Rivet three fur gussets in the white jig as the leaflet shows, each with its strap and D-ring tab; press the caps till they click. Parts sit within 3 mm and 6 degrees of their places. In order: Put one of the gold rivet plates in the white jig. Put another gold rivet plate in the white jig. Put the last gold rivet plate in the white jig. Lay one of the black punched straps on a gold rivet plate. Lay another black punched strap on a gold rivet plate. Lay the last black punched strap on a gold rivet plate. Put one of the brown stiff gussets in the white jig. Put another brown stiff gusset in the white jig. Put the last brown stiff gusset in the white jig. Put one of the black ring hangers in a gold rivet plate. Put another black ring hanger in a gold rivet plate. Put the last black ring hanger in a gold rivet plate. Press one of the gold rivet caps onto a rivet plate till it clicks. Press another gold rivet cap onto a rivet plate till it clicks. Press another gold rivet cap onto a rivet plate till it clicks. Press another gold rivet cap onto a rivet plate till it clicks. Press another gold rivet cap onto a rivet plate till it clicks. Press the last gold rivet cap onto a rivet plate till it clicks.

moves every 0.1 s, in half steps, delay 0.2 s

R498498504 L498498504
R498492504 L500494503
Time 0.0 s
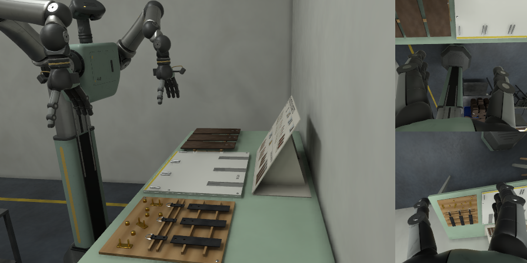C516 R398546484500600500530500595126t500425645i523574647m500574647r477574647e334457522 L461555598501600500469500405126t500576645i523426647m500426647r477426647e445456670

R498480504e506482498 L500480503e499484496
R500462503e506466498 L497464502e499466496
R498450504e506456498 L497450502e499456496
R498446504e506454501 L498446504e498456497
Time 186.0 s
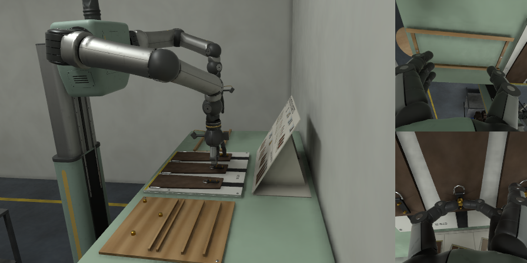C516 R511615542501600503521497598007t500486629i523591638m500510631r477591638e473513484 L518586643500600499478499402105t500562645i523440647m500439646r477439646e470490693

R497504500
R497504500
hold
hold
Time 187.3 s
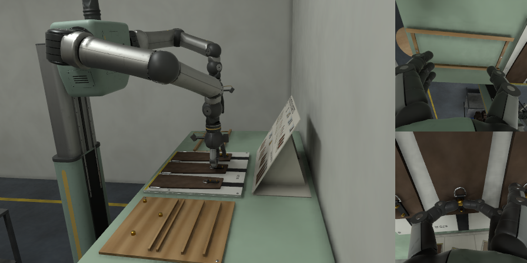C516 R511617542501600503521496598007t500486629i523591638m500510631r477591638e472514484 L518586643500600499478499402105t500562645i523440647m500439646r477439646e470490693

R497506500i500499501r500497502
R496508498t500503499i500498501r500496503
R496510498m500494497r500494503
R496510498t500504499i500497502m500493497r500494504
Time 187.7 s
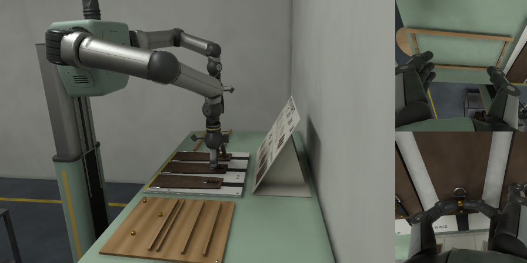C516 R511617542501600503521496598007t500485628i523591638m500510630r477590638e472514484 L518586643500600499478499402105t500562645i523440647m500439646r477439646e470490693

Rt500505499i500495503m500492497r500494503
R496508498t500505498i500494503m500491496r500494503
Rt500506498i500496502m500490495r500496502
Ri500496502m500490496r500496502
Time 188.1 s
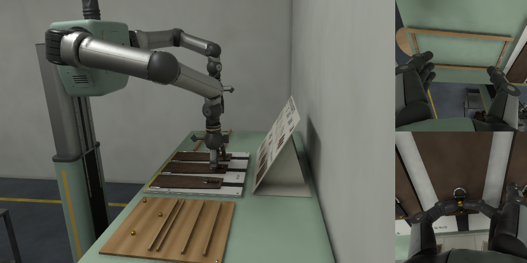C516 R511617542502600503521496598008t500485628i523588641m500510629r477584642e472514484 L518586643500600499478499402105t500562645i523440647m500439646r477439646e470490693

R496504498t500505499i500495503m500492497
R496498498t500504499m500493497
R496494498i500496502
R496492498t500503499i500498501m500494497
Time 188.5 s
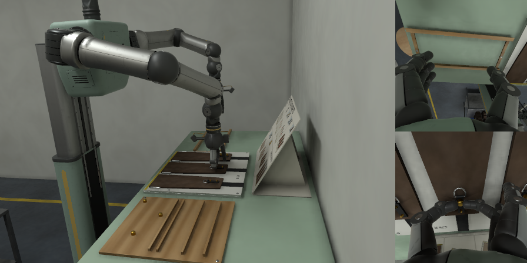C516 R511617542501600503521496598007t500486629i523583643m500510630r477579645e472514484 L518587643500600499478499402105t500562645i523440647m500439646r477439646e470490693

R496492498i500499500r500501499
Rm500495498r500503499
Ri500501499r500504498
Ri500502499r500504498
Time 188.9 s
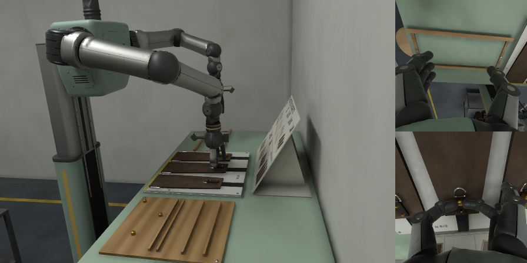C516 R511616542501600503521496598007t500485629i523581644m500510630r477578645e472514484 L518586643500600499478499402105t500562645i523440647m500439646r477439646e470490693

Ri500503498r500503498
R499502498m500496497r500503498
R497504500i500503499
R496504498
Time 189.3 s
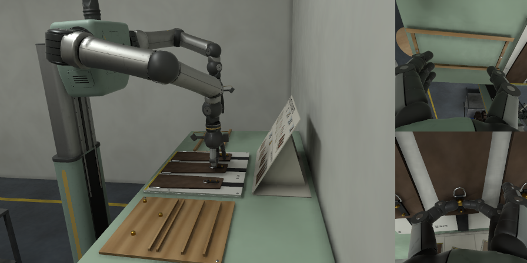C516 R511616542501600503521496598007t500486629i523583643m500510631r477583643e472514484 L518586643500600499478499402105t500562645i523440647m500439646r477439646e470490693

hold
Ri500500499m500496498r500502499
hold
Rt500502499i500501499m500497499r500501500
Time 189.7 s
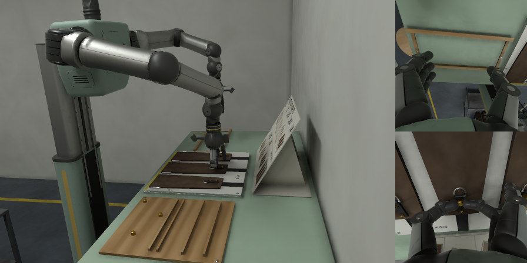C516 R511617542501600503521496598007t500486629i523586642m500510630r477585641e472514484 L518586643500600499478499402105t500562645i523440647m500439646r477439646e470490693

Rt500501500i500501500m500499500r500499500
Rt500499500i500500501m500501500
hold
Rt500498500m500501500
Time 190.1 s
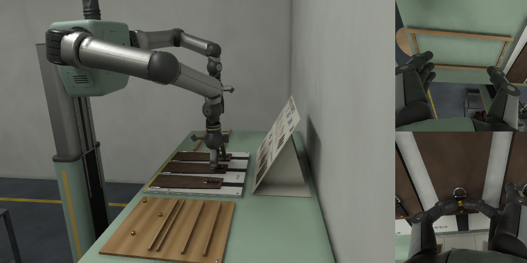C516 R511617542501600503521496598007t500486629i523586641m500511631r477585641e472514484 L518586643500600499478499402105t500562645i523440647m500439646r477439646e470490693

Rt500498500m500502500
Rt500496500m500504500
Ri500502499m500505500r500502499
Ri500509494r500510494
Ri500510493r500512492
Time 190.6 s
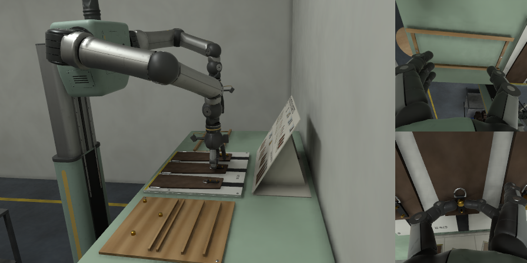C516 R510617542501600503521497598013t500483629i523586642m500514630r477585641e472514484 L518586643500600499478499402105t500562645i523440647m500439646r477439646e470490693

R497496500i500512491
R497484500i500509493r500507496
R495470494i500507494
R482464471r500505496
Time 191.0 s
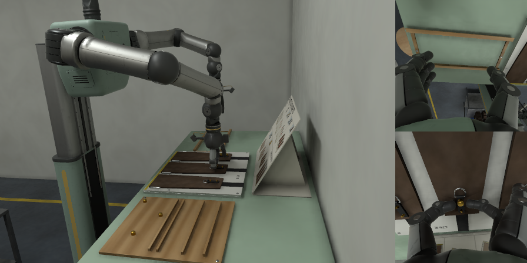C516 R510616542501600503521497598018t500481629i523599633m500517631r477597633e472514484 L518586643500600499478499402105t500562645i523440647m500439646r477439646e470490693

R465470446500498500500e482474441
R453482423500496500500r500503497e470480425
R446492406500494500500e458488415
R442500401500494500500e447490410
